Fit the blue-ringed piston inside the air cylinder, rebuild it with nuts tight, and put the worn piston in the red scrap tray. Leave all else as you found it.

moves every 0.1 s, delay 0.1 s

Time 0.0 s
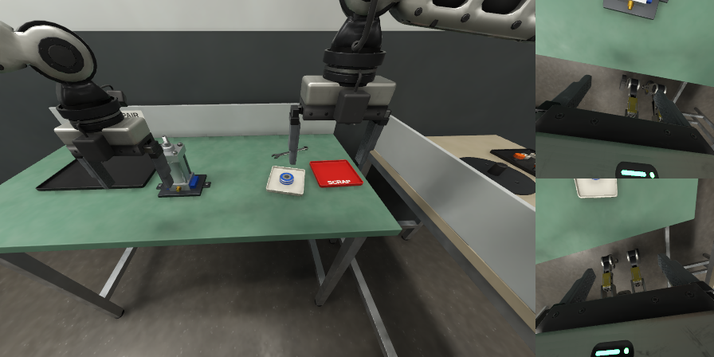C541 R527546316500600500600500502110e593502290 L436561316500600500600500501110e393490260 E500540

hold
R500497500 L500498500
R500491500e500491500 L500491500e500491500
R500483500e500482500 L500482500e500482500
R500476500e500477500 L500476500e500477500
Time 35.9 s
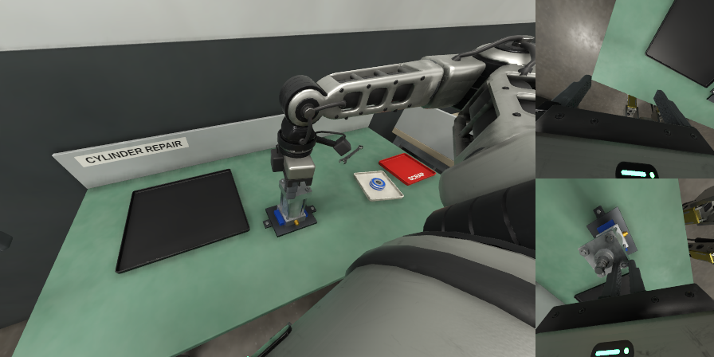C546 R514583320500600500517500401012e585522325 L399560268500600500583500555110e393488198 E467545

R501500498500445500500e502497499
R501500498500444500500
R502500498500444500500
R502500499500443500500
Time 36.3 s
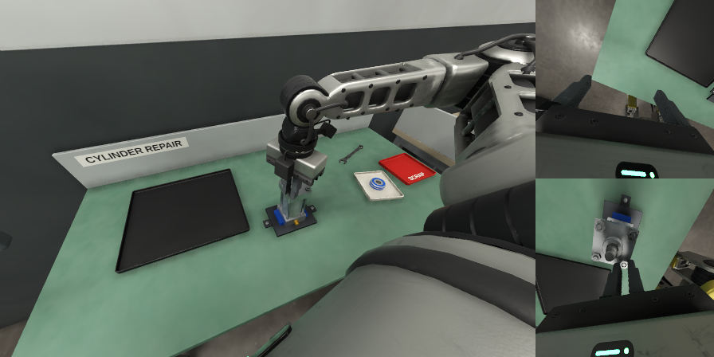C546 R514583319500600500582500443012e586521325 L399559268500600500583500555110e393488198 E467545

R502500499500443500500
R502500500500444500500e503501499
R502500500500444500500
R502500501500447500510
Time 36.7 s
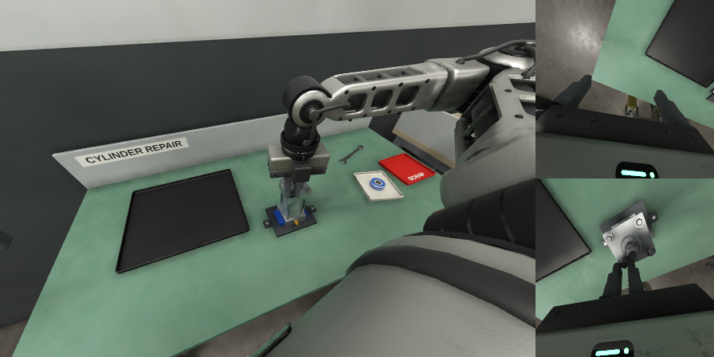C546 R515583319500600500597500523012e587523324 L399560268500600500583500555110e393488198 E467545

R501500500500466500508
R501500500
R500500500500498500500
hold
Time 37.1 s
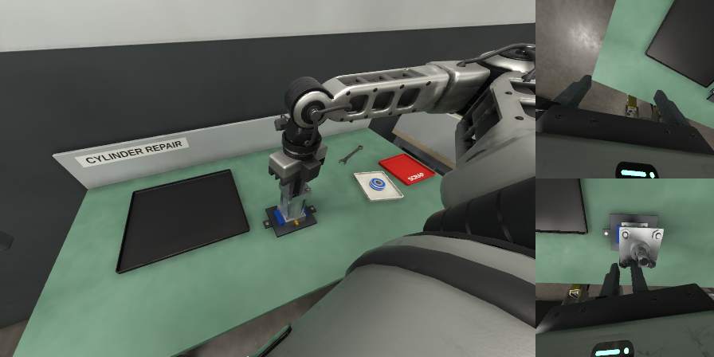C546 R516583319500600500581500559020e588524324 L399560268500600500583500555110e393488198 E467545

hold
R499500500500524500500e499496500
R498500500500547500500
R497499500500556500500
R497500500500556500500
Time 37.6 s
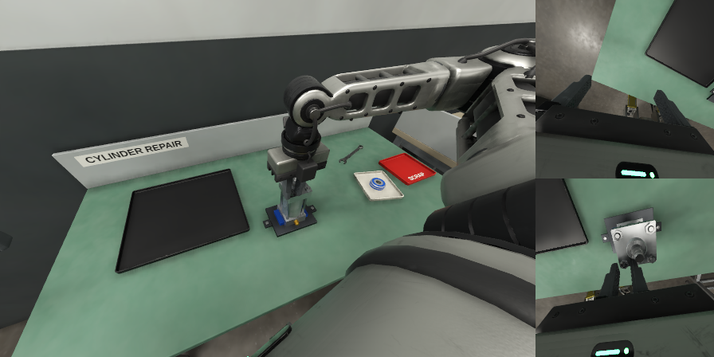C546 R515583319500600500592500539020e587522324 L399559268500600500583500555110e393488198 E467545

R498500500500556500500e498496501
R498500501500557500500
R498500501500557500500
R498500501500556500500
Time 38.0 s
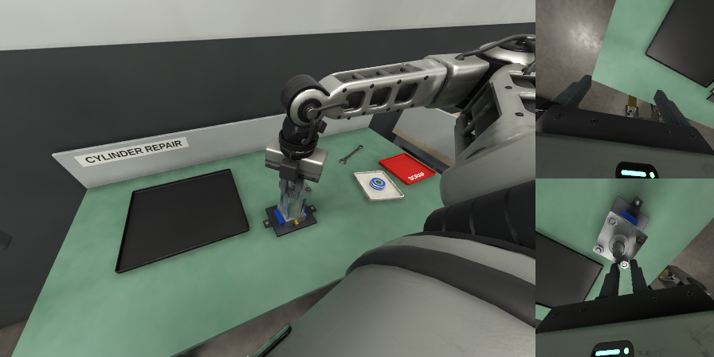C546 R514583319500600500586500449020e586521325 L399559268500600500583500555110e393488198 E467545

R499500502500556500500e500497500
R499500503500553500500
R499500502500534500500
R500500500500508500480
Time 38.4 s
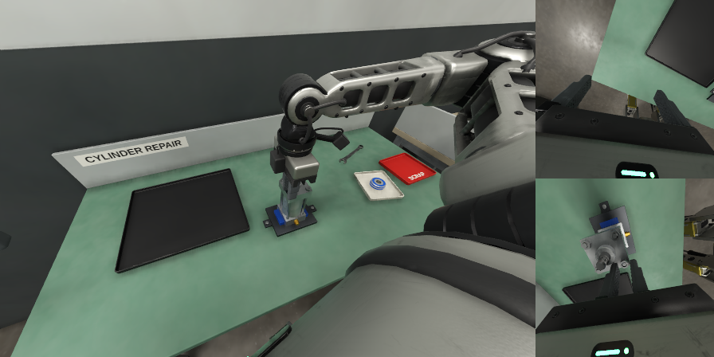C546 R513582320500600500522500402020e585520325 L399559268500600500583500555110e393488198 E467545

R501500499500478500500
R501500499500456500500
R501500499500446500500e502501500
R502500499500443500500
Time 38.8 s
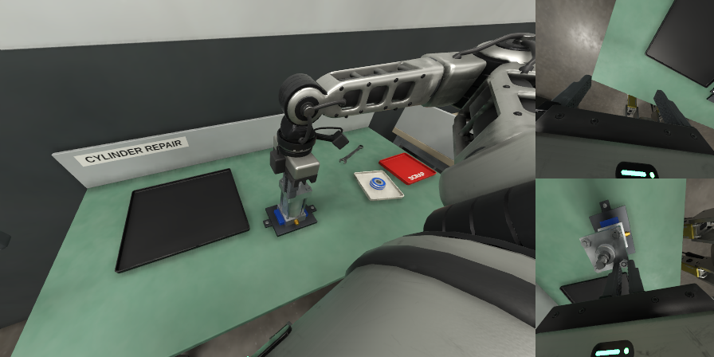C546 R514583319500600500542500409012e585521325 L399559268500600500583500555110e393488198 E467545

R502500499500443500500
R502500500500443500500e504499498
R502500501500443501500
R502500501500443501500
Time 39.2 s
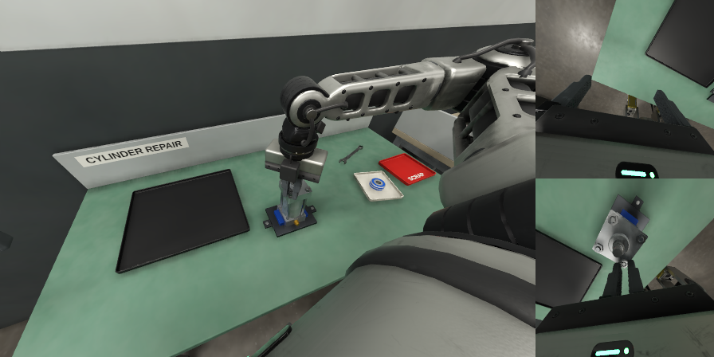C546 R514583319500600500596500471012e586522325 L399559268500600500583500555110e393488198 E467545

R502500502501443500500
R501500502501447500500e503498499
R500500502500467500500
R499500501500492500510
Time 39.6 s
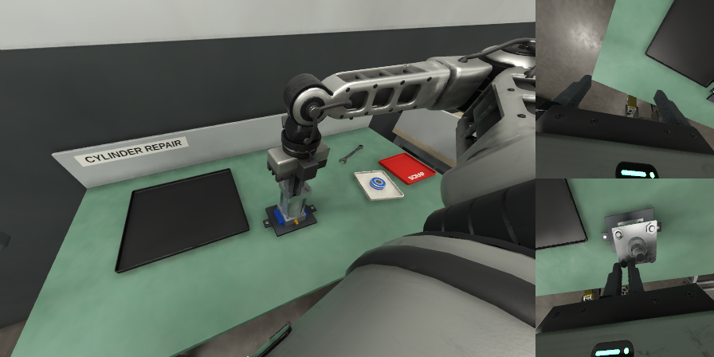C546 R516582319500600500586500550012e587522324 L399559268500600500583500555110e393488198 E467545

R498500501500521501508
R498500500500544500500
R498500499500554500500
R497500499500556500500
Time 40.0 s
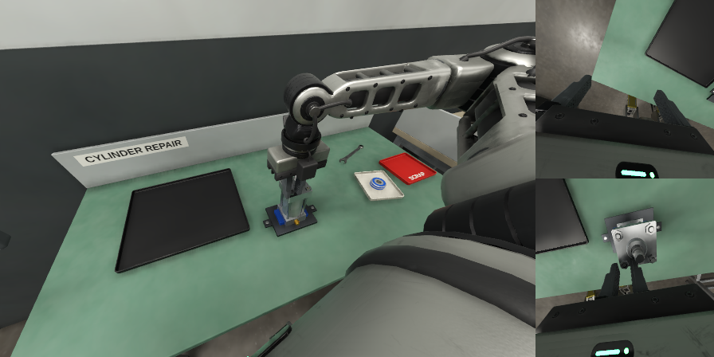C546 R515582319500600500596500529020e587522324 L399559268500600500583500555110e393488198 E467545

R497500500500557500500e496498502
R498500501500557500500
R498500502500556500500
R498500502500556500500e497498501
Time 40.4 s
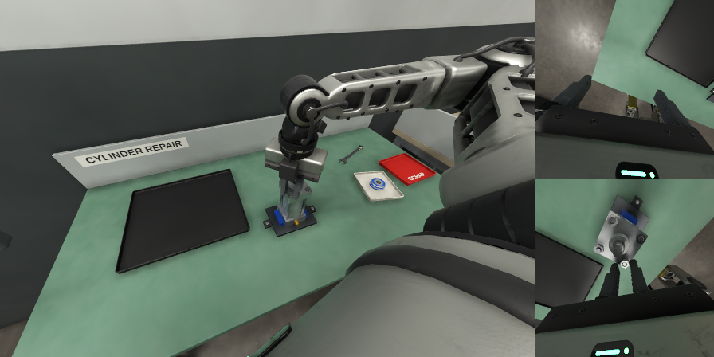C546 R514583319500600500591500458020e586522325 L399559268500600500583500555110e393488198 E467545

R499500502500557500500
R499500502500553500500
R500500501500533500500
R500500500500508500480
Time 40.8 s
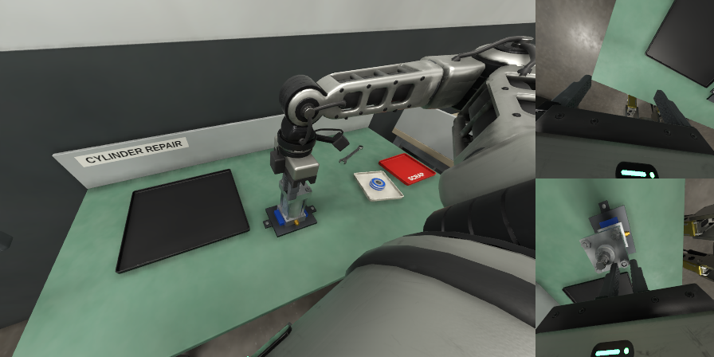C546 R513583320500600500521500402020e585522325 L399560268500600500583500555110e393488198 E467545

R501500499500479500500e500497499
R501500498500456500500
R501500498500445500500
R501500499500444500500
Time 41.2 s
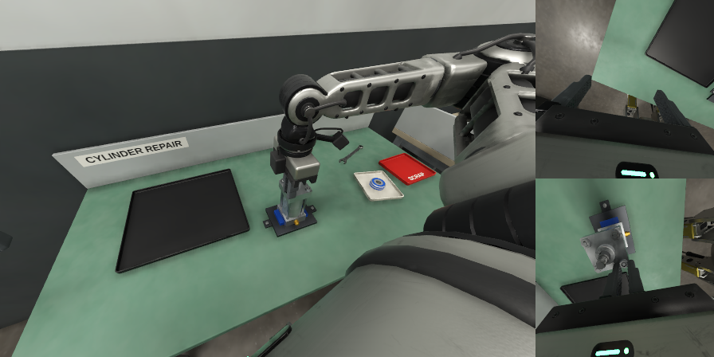C546 R514583319500600500543500410012e585521325 L399559268500600500583500555110e393488198 E467545

R502500499500444500500e502499499
R502500500500443500500
R502500500500443500500
R502500501500444501500
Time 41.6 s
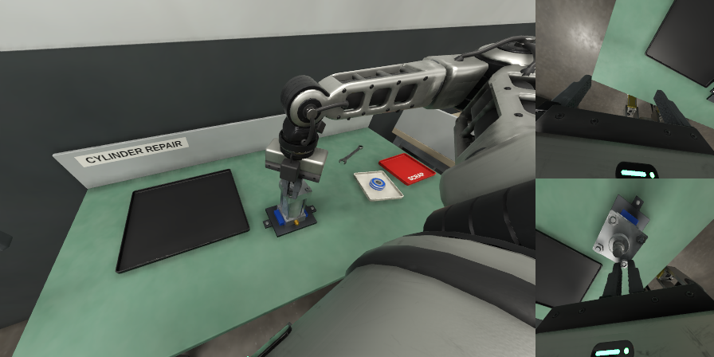C546 R514583319500600500596500471012e586522325 L399560268500600500583500555110e393488198 E467545

R502500501500444501500e504500497
R501500502501447500500
R500500502501466500500
R499500501500491501510
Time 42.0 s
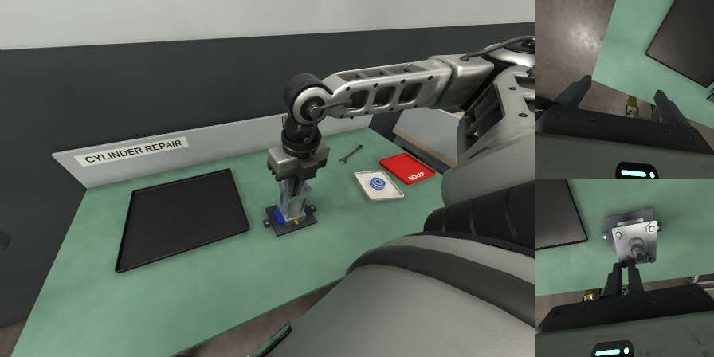C546 R515582319500600499591500542012e587522324 L399559268500600500583500555110e393488198 E467545

R498500500500521501508
R498500500500545500500
R498500499500555500500
R497500500500556500500e497496502
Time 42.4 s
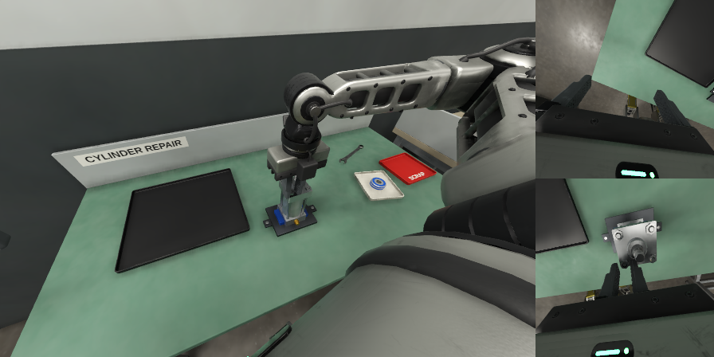C546 R515582319500600500595500530020e587522324 L399559268500600500583500555110e393488198 E467545

R497500500500556500500
R498500501500557500500
R499500501500557500500
R498500502500557500500e497498501
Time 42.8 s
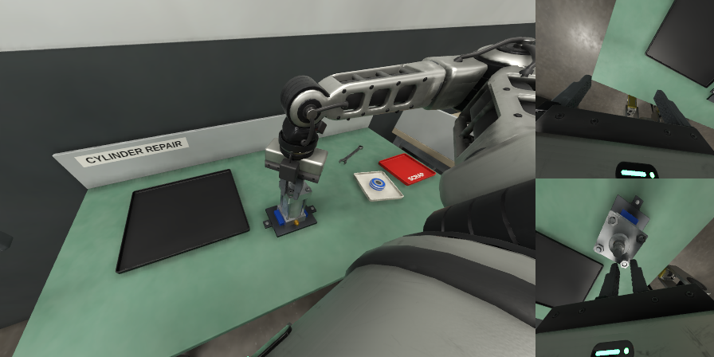C546 R514583319500600500586500449020e586522325 L399560268500600500583500555110e393488198 E467545

R498500502500556500500
R499500502500552500480
R500500501500533500500
R500500501500513500500
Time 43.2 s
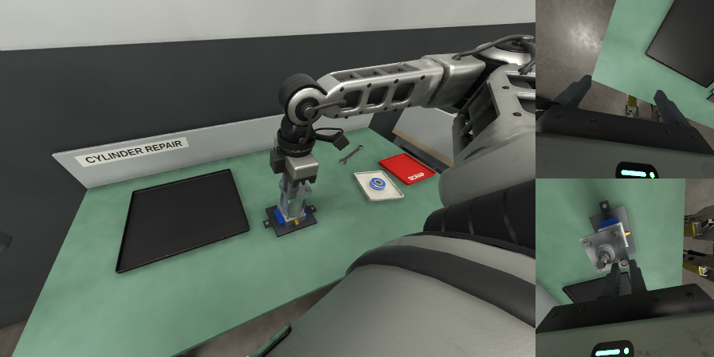C546 R513583320500600500522500402013e585522325 L399559268500600500583500555110e393488198 E467545

hold
hold
hold
R501500499500476500500e500496499
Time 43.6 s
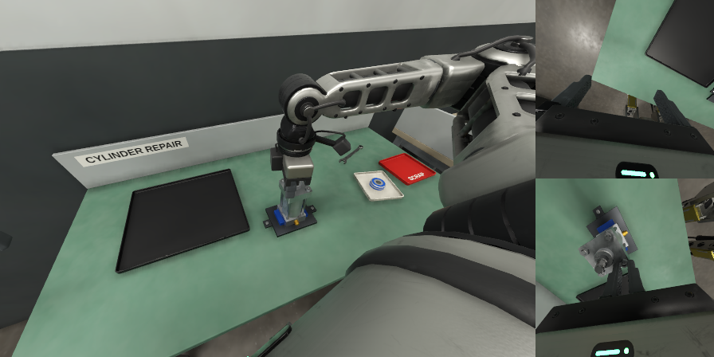C546 R513583320500600500511500401012e585522325 L399559268500600500583500555110e393488198 E467545

R501500498500453500500
R502500498500444500500
R502500499500444500500
R502500500500444500500
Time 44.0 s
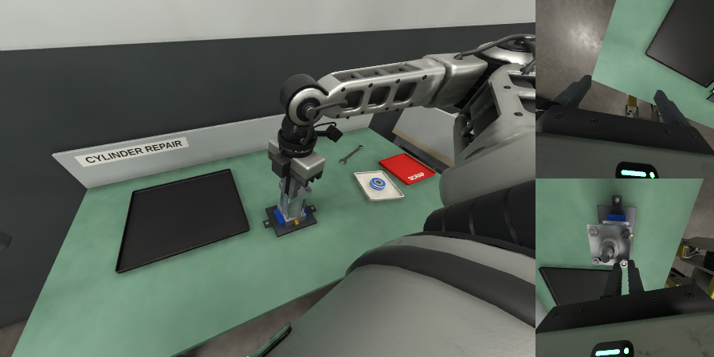C546 R514583319500600500569500427012e586521325 L399559268500600500583500555110e393488198 E467545

R502500500500444500500e502499499
R502500501500444500500
R502500501500443500500
R502500502501443500500
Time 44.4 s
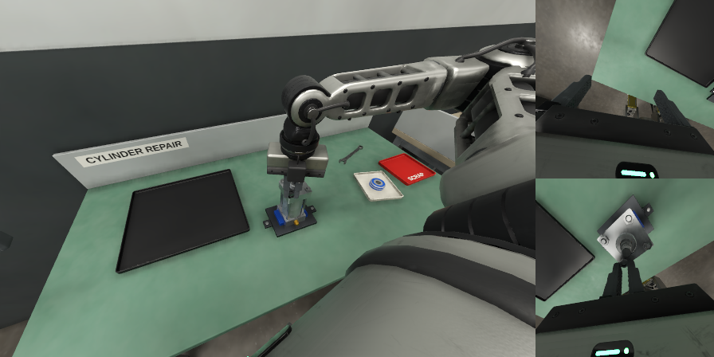C546 R515583318500600499600500502012e586522325 L399560268500600500583500555110e393488198 E467545

R501500502500447501500e502500498
R500500502500467501500
R499500502501492500510
R498500501501521500508
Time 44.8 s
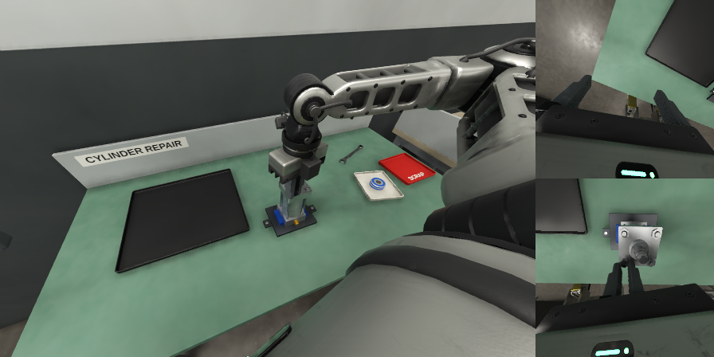C546 R516582319500600500581500558015e587522324 L399559268500600500583500555110e393488198 E467545

R498500499500544500500
R498500499500555501500
R497500500500557501500e497498501
R497500500500556500500
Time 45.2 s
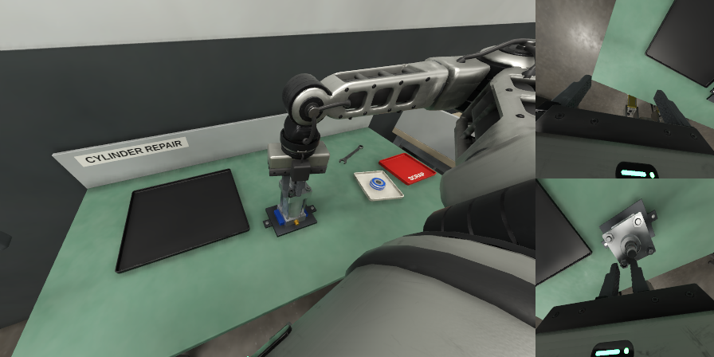C546 R515582319500600500600500499020e587522324 L399559268500600500583500555110e393488198 E467545

R498500501500556500500
R498500502500557500500e497497501
R498500502500557500500
R498500502500556500500
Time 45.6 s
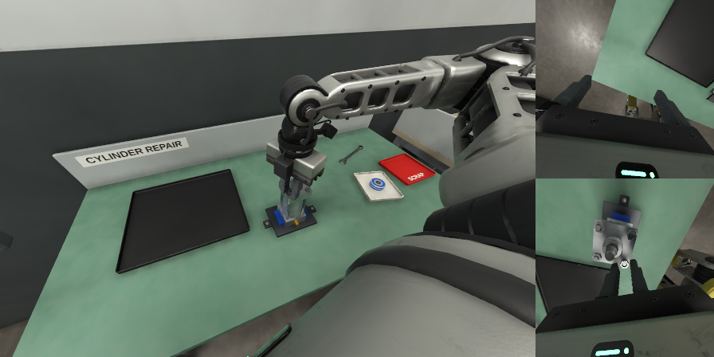C546 R514583319500600500566500425020e585522325 L399560268500600500583500555110e393488198 E467545

R500500502500552500500
R500500501500533500500
R500500500500509500480
R500500499500479500500e501496499
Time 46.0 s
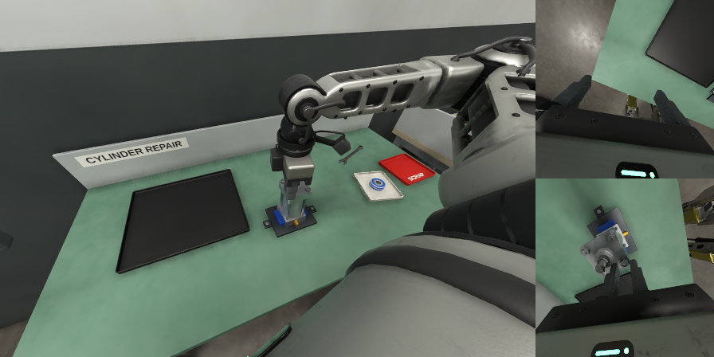C546 R513583320500600500512500401020e585522325 L399560268500600500583500555110e393488198 E467545

R501500499500456500500
R501500498500445500500
R501500499500444500500
R502500499500444500500
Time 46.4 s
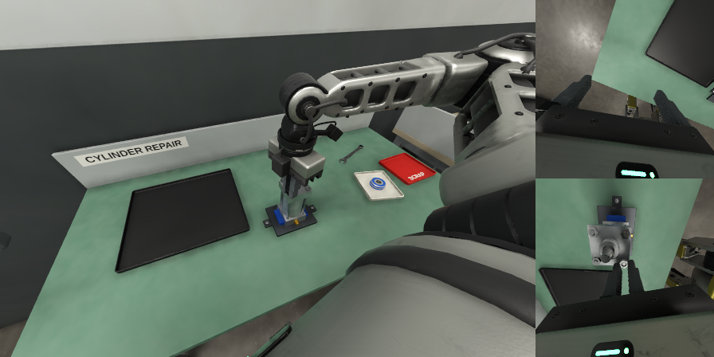C546 R514582319500600500569500427012e585521325 L399559268500600500583500555110e393488198 E467545

R502500500500443501500e502500498
R502500500500443500500
R502500501500444500500
R502500501500444500500
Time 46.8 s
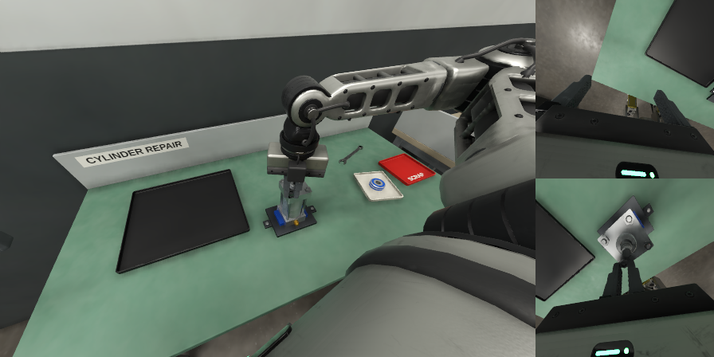C546 R515583319500600500600500502012e586522325 L399560268500600500583500555110e393488198 E467545

R501500502500447500500e502500499
R500500501500466501500
R499500501500491501510
R498500500500521500508
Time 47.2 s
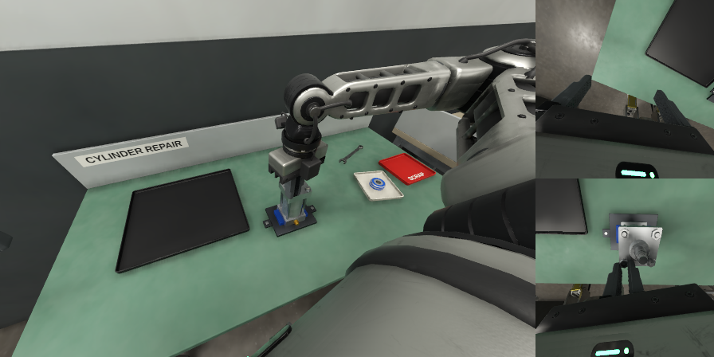C546 R515582319500600500581500559017e587522324 L399559268500600500583500555110e393488198 E467545

R498500499500545500500
R498500499500555500500e497498501
R498500500500556500500
R498500501500556500500
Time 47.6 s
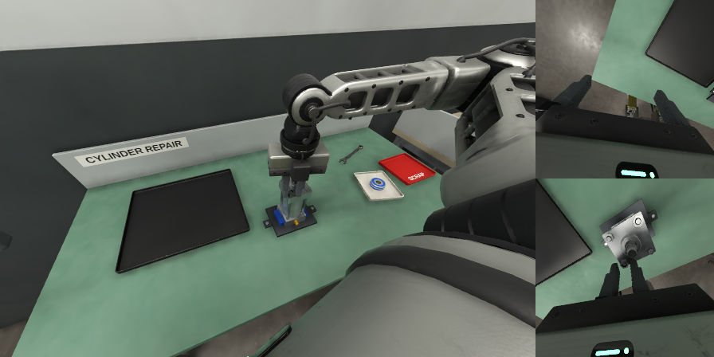C546 R515582319500600500600500499020e587522324 L399559268500600500583500555110e393488198 E467545

R498500501500557500500e497497501
R498500501500557500500
R498500501500556500500
R499500502500556500500
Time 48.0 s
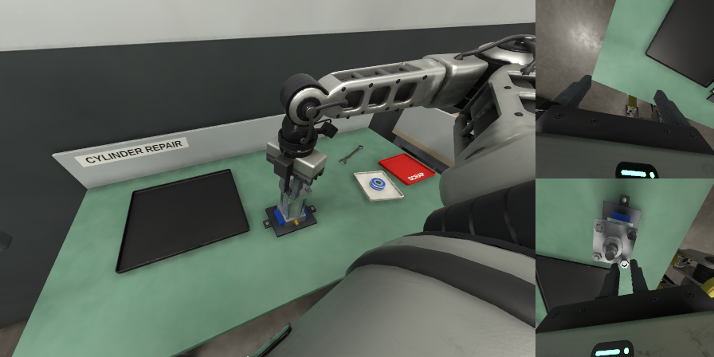C546 R514583319500600500566500425020e586521325 L399559268500600500583500555110e393488198 E467545

R499500503500553500500e499497500
R499500502500534500500
R500500500500508500480
R501500499500478500500
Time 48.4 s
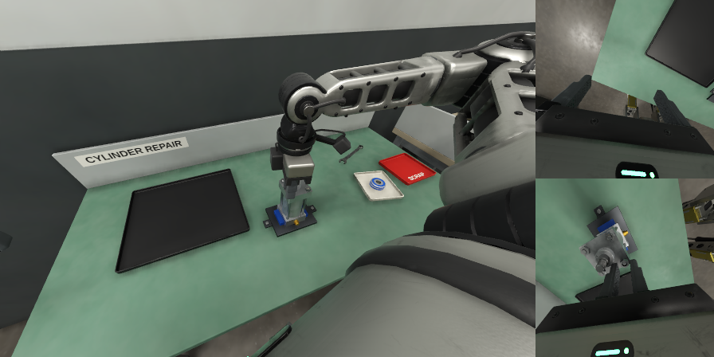C546 R513582320500600500512500401015e585521325 L399559268500600500583500555110e393488198 E467545

R501499499500456500500
R502499499500446500500
R502499499501443500500e501500499
R502499499501442500500
